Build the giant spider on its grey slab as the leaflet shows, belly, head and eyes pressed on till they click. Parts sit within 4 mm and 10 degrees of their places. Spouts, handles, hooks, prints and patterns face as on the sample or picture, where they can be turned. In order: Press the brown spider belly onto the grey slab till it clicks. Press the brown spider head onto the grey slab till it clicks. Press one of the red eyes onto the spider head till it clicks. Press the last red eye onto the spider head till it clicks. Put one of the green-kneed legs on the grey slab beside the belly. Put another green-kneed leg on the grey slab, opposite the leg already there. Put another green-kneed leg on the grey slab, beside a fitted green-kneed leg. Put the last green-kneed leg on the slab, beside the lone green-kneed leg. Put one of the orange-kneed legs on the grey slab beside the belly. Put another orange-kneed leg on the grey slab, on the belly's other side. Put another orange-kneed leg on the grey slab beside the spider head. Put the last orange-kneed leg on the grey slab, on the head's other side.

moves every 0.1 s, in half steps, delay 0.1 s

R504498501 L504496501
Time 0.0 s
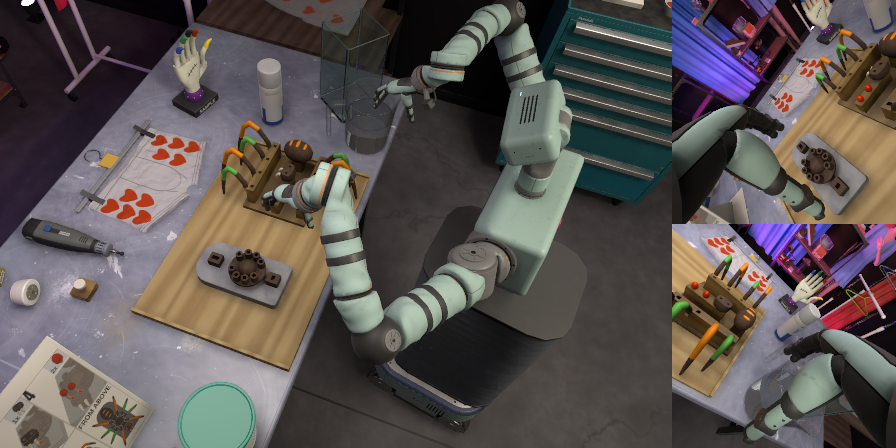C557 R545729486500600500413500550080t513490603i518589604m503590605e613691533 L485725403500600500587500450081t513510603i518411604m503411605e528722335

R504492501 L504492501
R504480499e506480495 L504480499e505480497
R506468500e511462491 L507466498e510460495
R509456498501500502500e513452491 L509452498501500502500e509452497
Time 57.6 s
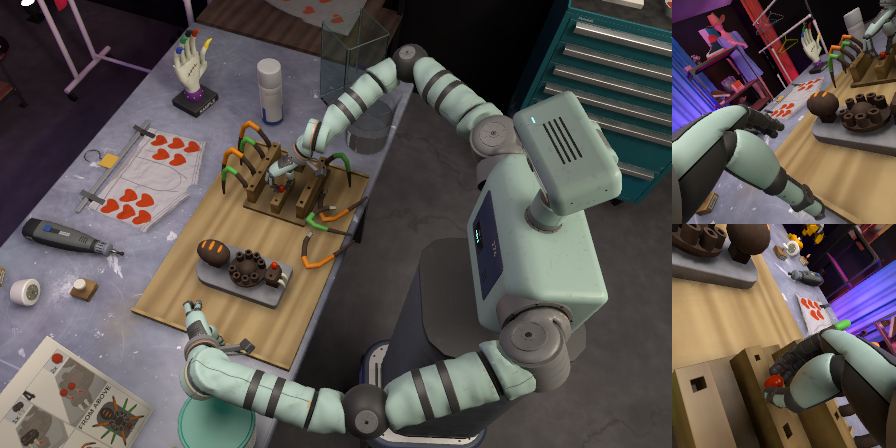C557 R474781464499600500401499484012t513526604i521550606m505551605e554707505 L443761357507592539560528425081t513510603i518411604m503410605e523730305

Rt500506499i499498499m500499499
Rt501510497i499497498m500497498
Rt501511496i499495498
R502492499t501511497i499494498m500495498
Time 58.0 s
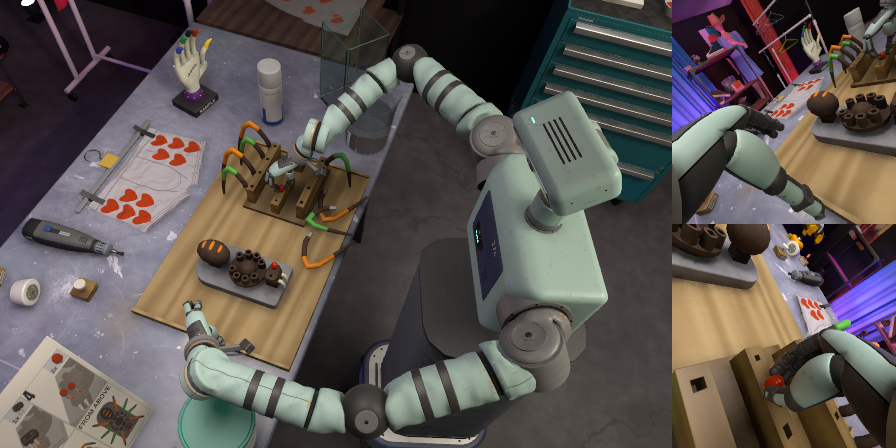C557 R474781464499600500401499484011t513526604i520549605m505551605e554707505 L443761357507592539560528425081t513510603i518411604m503410605e523730305

R502466499
R501442490e501466498 Le496498505
R500440450
R499450408
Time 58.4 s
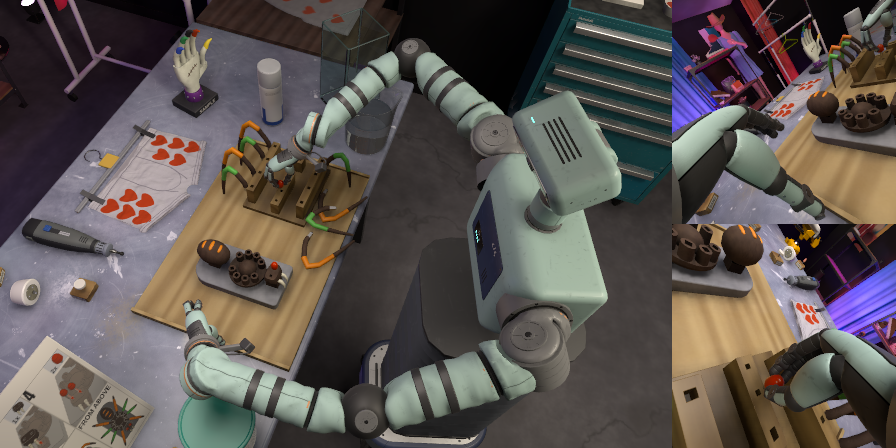C557 R474774463499600500401499484010t513527604i520549605m506550605e555703506 L443761357507592539560528425081t513510603i518411604m503410605e523730305

R497462384
R497472372
R496476369e430496433 Le496498505
R497476372
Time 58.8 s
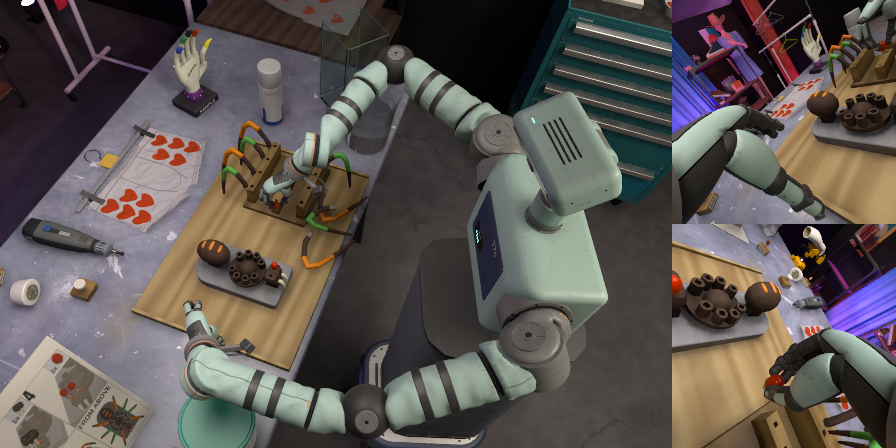C557 R474766439499600500401499484010t513527604i520549605m506550605e544701497 L443761357507592539560528425081t513510603i518411604m503410605e523730305

R499474372
R501476373
R500488381
R498504395
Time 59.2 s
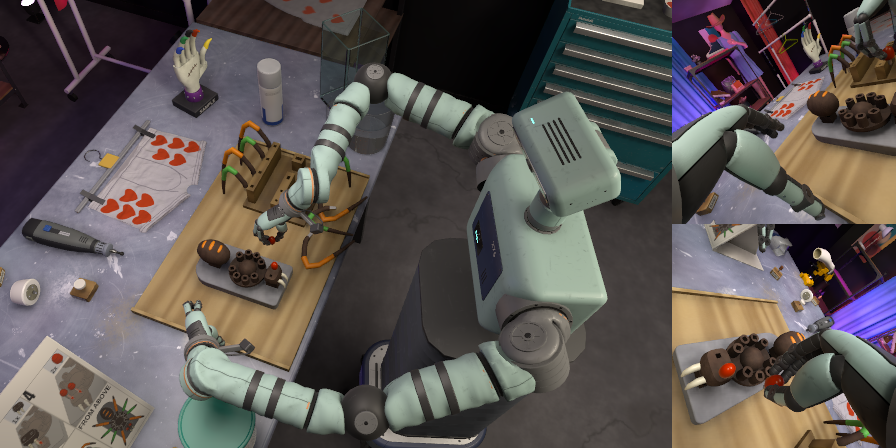C557 R473761407499600501401499484010t513527604i520549605m506550605e530700479 L443761357507592539560528425081t513510603i518411604m503410605e523730305

R499528433
R501544469e486528464
R502530492
hold
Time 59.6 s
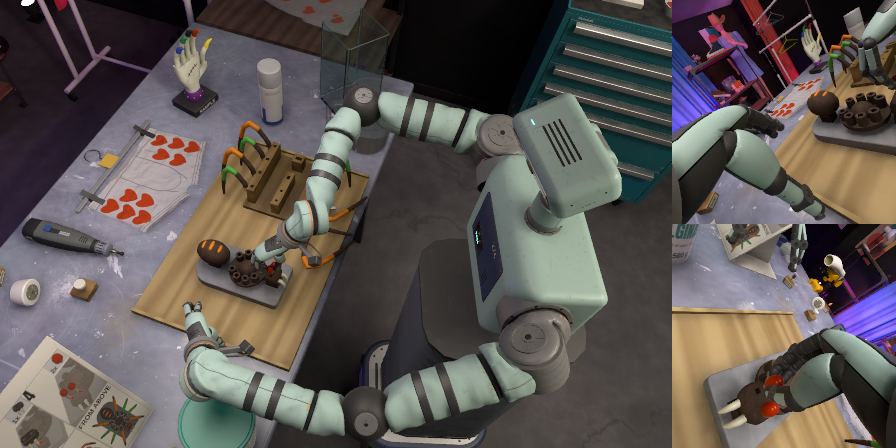C557 R472768394499600501401500484010t513527604i520549605m506550605e524704465 L443761356507592540560528425081t513510603i518411604m503410605e523730305

hold
hold
hold
R502498501
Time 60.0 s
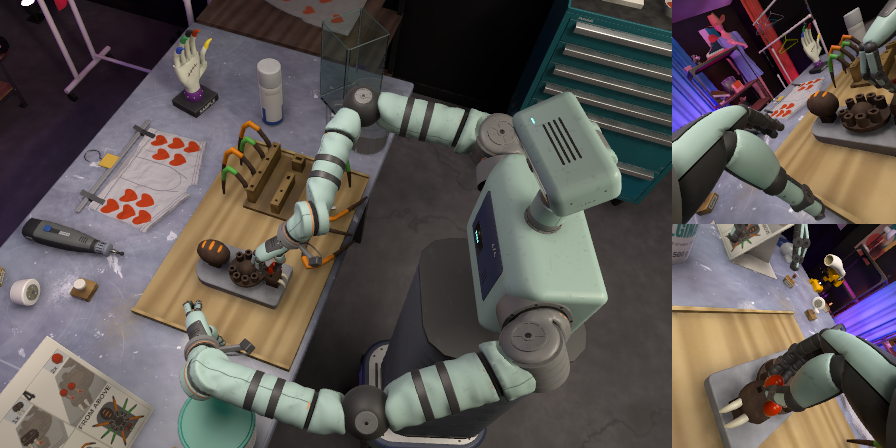C557 R472768394499600500401499484010t513527604i520549605m506550605e524705465 L443761357507592539560528425081t513510603i518411604m503410605e523730305

hold
R501500502
hold
hold
